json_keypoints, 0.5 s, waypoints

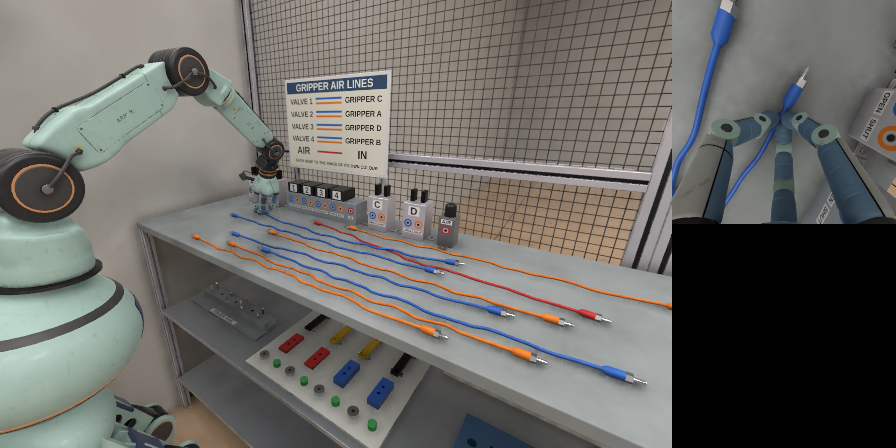R 596 154 17, 7 34 -94, 100 -8 5, 1, tips 0 -15 148, 6 2 149, -4 2 148. Base. Camera -127 -748 366, 74 58 -34, 61 -79 -2
{"arm": {"points": [586.9, 112.6, 129.6, 585.1, 154.4, 16.6, 606.5, 152.6, 17.7], "thumb": [0.0, -15.2, 147.7], "index": [6.3, 2.1, 149.4], "middle": [-3.8, 2.0, 148.0]}, "base": [0.0, 0.0, 0.000]}

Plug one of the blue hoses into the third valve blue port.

{"arm": {"points": [587.9, 114.0, 131.5, 565.2, 157.4, 17.4, 628.7, 152.2, 20.6], "thumb": [0.0, 15.0, 128.4], "index": [-32.8, -18.3, 112.2], "middle": [32.2, -18.4, 113.8]}, "base": [0.0, -0.1, 0.000]}
